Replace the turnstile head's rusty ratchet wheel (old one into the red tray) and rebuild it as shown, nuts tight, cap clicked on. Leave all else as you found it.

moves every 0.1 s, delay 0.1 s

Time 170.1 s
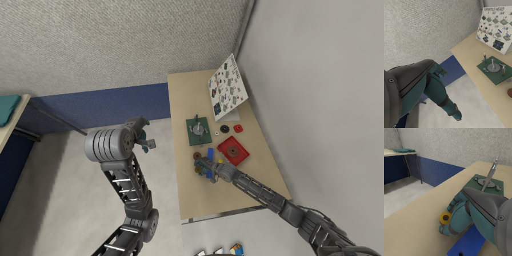C563 R511710286457588478454500589030t516516625i515577625m506544574r490541566e610638223 L454619302499600500516500401096t515512623i521394624m504394625r487393622e456644228 E491563

hold
hold
hold
R500499500
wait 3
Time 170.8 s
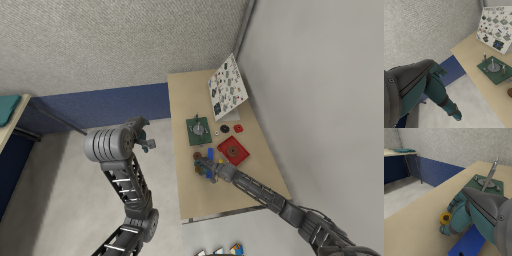C563 R511710286457588478454500589029t515517625i515577625m506544574r490541566e610638223 L454619302499600500516500401096t515512623i521394624m504394625r487393622e456644228 E491563

Rt500505500i499495500
hold
Rt501505500i500495500
Rt500505500i500495500
Ri500495500
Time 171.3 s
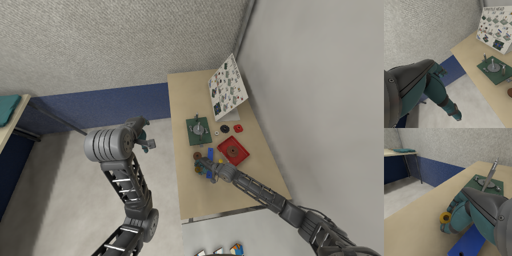C563 R511710286457588478454500589022t515521625i515573625m507544574r490541566e610638223 L454619302499600500516500401096t515512623i521394624m504394625r487393622e456644228 E491563

Rt500505500i500495500
Rt500502500i500495500
Rt501505499i501496499
Rt501511497i502490497m500500498r500500498
Rt501518495i502484495m500500497r500500497
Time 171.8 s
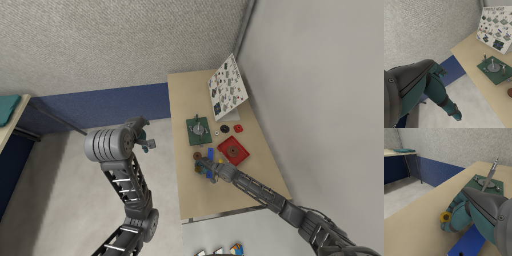C563 R511710286457588478454500589017t515524625i515569626m507544574r490541566e610638223 L454619302499600500516500401096t515512623i521394624m504394625r487393622e456644228 E491563

R500496500i502483495
R500489500m500500497r500500497
R500478500t502517496m500500497r500500497
R501465501m500500497
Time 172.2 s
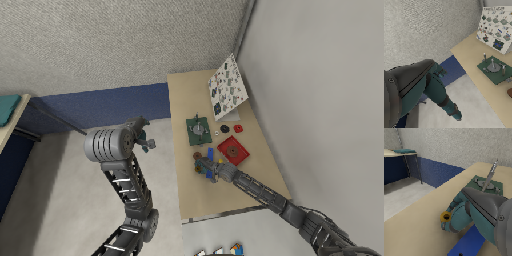C563 R511707286457588478454500589016t515525624i515568625m507544570r490541562e611638222 L454619302499600500516500401096t515512623i521394624m504394625r487393622e456644228 E491563

R501458508m500500497r500500497
R501458520
R501461533m500500497r500501497
R502463542
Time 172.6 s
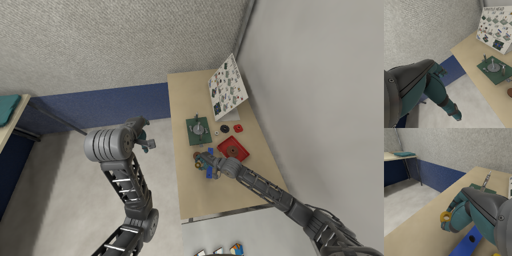C563 R511692291457588478454500589016t515526624i515568625m507544567r490541559e614636224 L454619302499600500516500401096t515512623i521394624m504394625r487393622e456644228 E491563

R502464547m500500497
R502466549m500501498r500501499
R502469551
R502473553
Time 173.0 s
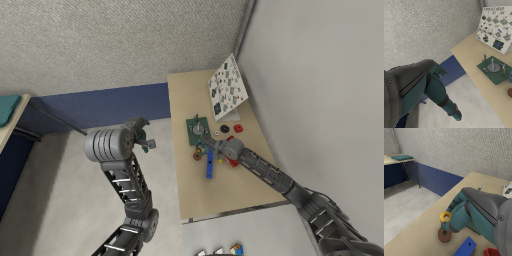C563 R512677310457588478454500589016t515526624i515568625m507544564r490542557e613633237 L454619302499600500516500401096t515512623i521394624m504394625r487393622e456644228 E491563

R502478555
R502484557
R503491558500500499500
R503496559
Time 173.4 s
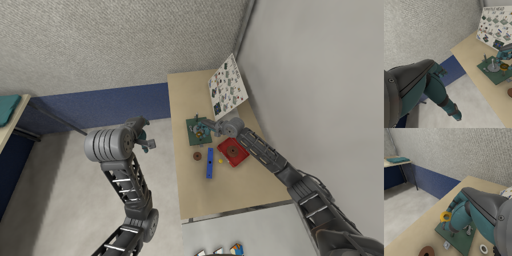C563 R513670332457587477454500589016t515526624i515568625m507545563r490542556e606631252 L454619302499600500516500401096t515512623i521394624m504394625r487393622e456644228 E491563

R502501554
R502507545
R502515531
R501521518
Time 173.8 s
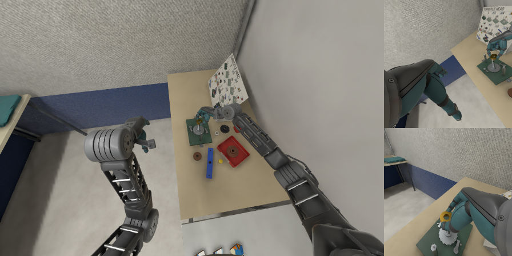C563 R513671352458588477453501588016t515526624i515568625m507545563r490542556e596628265 L454619302499600500516500401096t515512623i521394624m504394625r487393622e456644228 E491563

R500519508
hold
hold
hold
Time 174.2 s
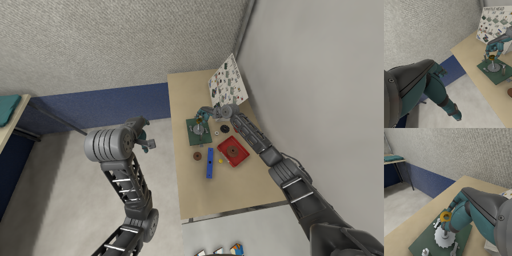C563 R513677355458588477454500589016t515526624i515568625m507545563r490542556e591628267 L454619302499600500516500401096t515512623i521394624m504394625r487393622e456644228 E491563

hold
R500501500
R501502500
R502504499
R502505499
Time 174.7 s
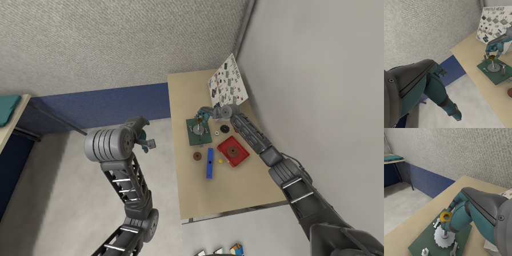C563 R514677355458588478454500589016t515526624i515568625m507545563r490542556e591628267 L454619302499600500516500401096t515512623i521394624m504394625r487393622e456644228 E491563

R501506499
R500505500
R500506500
R500506500
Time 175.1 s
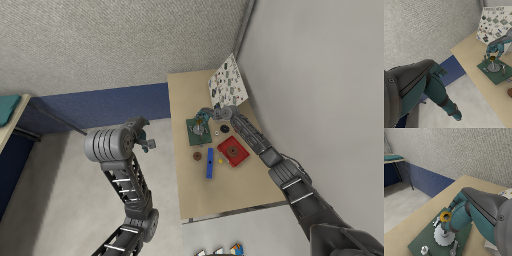C563 R514679355458588478454500589016t515526624i515568625m507545563r490542556e591629266 L454619302499600500516500401096t515512623i521394624m504394625r487393622e456644228 E491563

R500506500
R499506500
R500506500
hold
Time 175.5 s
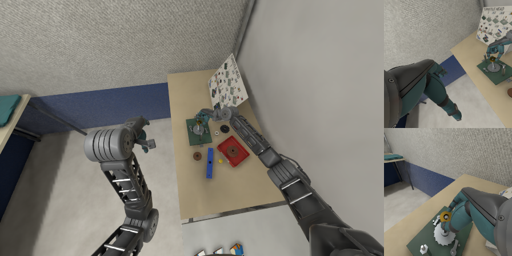C563 R514682355458588478454500589016t515526624i515568625m507545563r490542556e590629266 L454619302499600500516500401096t515512623i521394624m504394625r487393622e456644228 E491563

hold
hold
R500509500
R500520500
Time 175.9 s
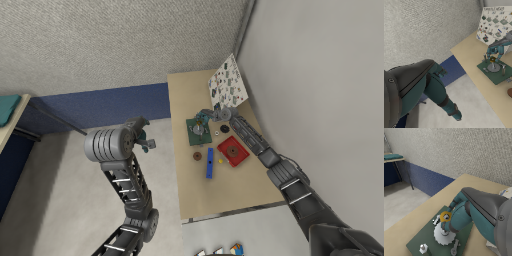C563 R514683355458588478454500589016t515526624i515568625m507545563r490542556e590629266 L454619302499600500516500401096t515512623i521394624m504394625r487393622e456644228 E491563

R500529500
R500531501
R500531501
R500528500
